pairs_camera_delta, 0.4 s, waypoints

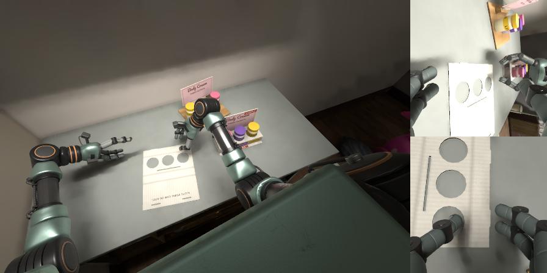R -110 25 775, -50 53 68, -26 -84 47, 39, tips 0 -29 145, 12 28 146, -12 28 146. L -329 42 707, 71 -12 70, 56 -51 -65, 99, tips 0 59 145, 12 -58 146, -12 -58 146. Base. Camera 1485, 0 -59 -81

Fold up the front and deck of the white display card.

R: position x=+0 y=+9 z=+13 grip=+1 thumb thumb_x=+0 thumb_y=+0 thumb_z=+0 index index_x=+0 index_y=+0 index_z=+0 middle middle_x=+0 middle_y=+0 middle_z=+0 | L: position x=+0 y=+9 z=+12 grip=-1 thumb thumb_x=+0 thumb_y=+0 thumb_z=+0 index index_x=+0 index_y=+0 index_z=+0 middle middle_x=+0 middle_y=+0 middle_z=+0 | base forward=+0 left=+0 turn_left=+0.0
